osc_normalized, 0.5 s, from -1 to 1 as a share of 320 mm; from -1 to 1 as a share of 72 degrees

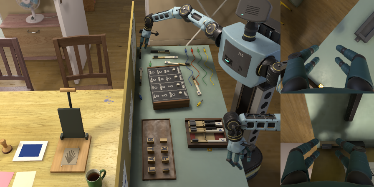R 271 -787 48, 24 -13 -96, 49 87 0, 41, tips 19 -29 131, 19 29 131, -19 29 131, -19 -29 131. L 421 427 132, -10 39 -92, 98 20 -2, 42, tips 19 29 130, 19 -29 131, -19 -29 131, -19 29 131. Base. Camera 1141 909 1264, -32 -67 -67, -88 47 -4

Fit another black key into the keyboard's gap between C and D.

[0.002, -0.001, -0.051, 0.000, 0.000, 0.000, 0.47, 0.000, 0.015, -0.003, 0.000, -0.029, -0.006, 0.000, -0.026, -0.006, 0.000, 0.027, -0.008, 0.000, 0.000, 0.000, 0.000, 0.000, 0.000, 0.24, 0.000, 0.000, 0.000, 0.000, 0.000, 0.000, 0.000, 0.000, 0.000, 0.000, 0.000, 0.000, 0.000, 0.000, 0.000]
